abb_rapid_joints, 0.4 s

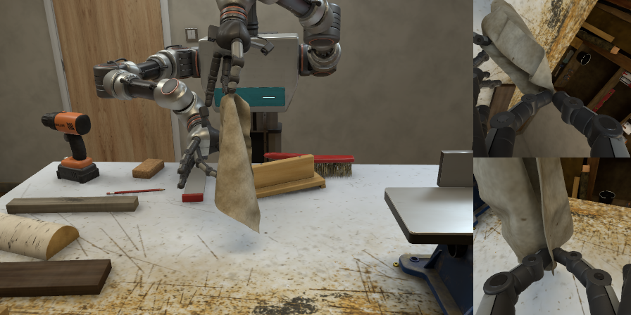R joints 90 25 -91 82 -138 36 -35, 780 -6 173, 81 43 -41, 47 -88 0, 0, tips 0 -9 146, 23 89 140, 0 7 148, -23 88 140. L joints 112 1 -89 34 -100 77 60, 805 31 368, 62 0 -79, 70 45 55, 0, tips 0 9 145, 23 -80 144, 0 -7 147, -23 -80 144. Torso joints 724. Base. Camera 1655 158 535, -93 -13 -35, -12 99 -4
T_ROB_R: MoveAbsJ [89.9,24.8,-90.8,81.7,-138.4,36.4,-35.3], vmax, fine, tool0;
T_ROB_R: g_MoveTo 0.0;
T_ROB_R: Set_thumb [0.0,-8.7,145.8];
T_ROB_R: Set_index [23.0,88.8,139.8];
T_ROB_R: Set_middle [0.0,6.6,148.4];
T_ROB_R: Set_ring [-23.0,88.0,140.3];
T_ROB_L: MoveAbsJ [111.9,0.9,-89.1,33.5,-99.7,77.0,60.2], vmax, fine, tool0;
T_ROB_L: g_MoveTo 0.0;
T_ROB_L: Set_thumb [0.0,9.5,145.2];
T_ROB_L: Set_index [23.0,-80.3,144.3];
T_ROB_L: Set_middle [0.0,-7.2,147.4];
T_ROB_L: Set_ring [-23.0,-80.3,144.3];
Set_torso [724.1];
Set_base [0.0,0.0,0.0];

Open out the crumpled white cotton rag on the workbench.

T_ROB_R: MoveAbsJ [91.3,25.0,-92.6,79.8,-135.4,34.5,-39.6], vmax, fine, tool0;
T_ROB_R: Set_thumb [0.0,6.3,139.0];
T_ROB_R: Set_index [23.0,82.9,143.0];
T_ROB_R: Set_middle [0.0,-18.4,135.3];
T_ROB_R: Set_ring [-23.0,86.9,141.0];
T_ROB_L: MoveAbsJ [111.6,0.6,-89.6,32.6,-100.3,75.9,55.2], vmax, fine, tool0;
T_ROB_L: g_MoveTo 0.3;
T_ROB_L: Set_thumb [0.0,4.0,142.7];
T_ROB_L: Set_index [23.0,-80.2,144.4];
T_ROB_L: Set_middle [0.0,3.7,142.2];
T_ROB_L: Set_ring [-23.0,-80.2,144.4];
Set_base [0.0,-0.1,0.0];
